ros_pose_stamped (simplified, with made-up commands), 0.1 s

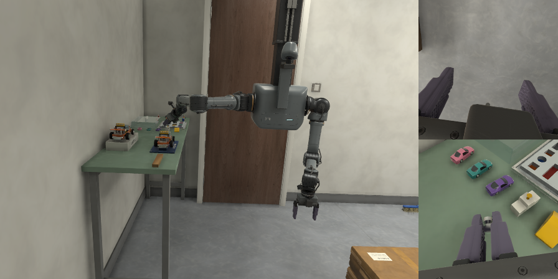R -141 -751 928, -49 -59 -64, -83 54 14, 13. L 450 108 582, 0 0 -100, 0 -100 0, 94. Base. Camera 1813 -384 1325, -97 -3 -25, -4 100 5
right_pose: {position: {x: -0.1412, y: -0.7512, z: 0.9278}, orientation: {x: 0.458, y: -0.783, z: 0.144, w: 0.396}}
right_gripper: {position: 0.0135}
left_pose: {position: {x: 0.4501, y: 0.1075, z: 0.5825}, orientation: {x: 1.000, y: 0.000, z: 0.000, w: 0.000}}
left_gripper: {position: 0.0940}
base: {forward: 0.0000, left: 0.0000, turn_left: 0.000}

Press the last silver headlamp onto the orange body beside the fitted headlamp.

right_pose: {position: {x: -0.1193, y: -0.7472, z: 0.9352}, orientation: {x: 0.545, y: -0.764, z: 0.050, w: 0.341}}
right_gripper: {position: 0.0000}
left_pose: {position: {x: 0.4502, y: 0.1074, z: 0.5825}, orientation: {x: 1.000, y: 0.000, z: 0.000, w: 0.000}}
